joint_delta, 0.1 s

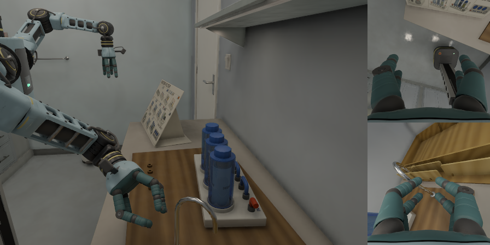R joints 21 96 -63 123 8 -85 -103, 362 -582 140, 33 -84 -43, -83 -4 -55, 24, tips 18 -20 132, 19 20 131, -19 20 131, -19 -20 132. L joints -23 130 27 103 -55 80 -63, 448 319 325, 0 0 -100, 0 -100 0, 112, tips 19 66 131, 19 -66 131, -19 -66 131, -19 66 131. Torso joints 751. Base. Camera 247 -970 470, 42 85 -32, 90 -44 0

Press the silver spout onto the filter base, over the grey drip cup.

R420418445444249444369501t500500500i500500500m500500500r500500500 B500500500
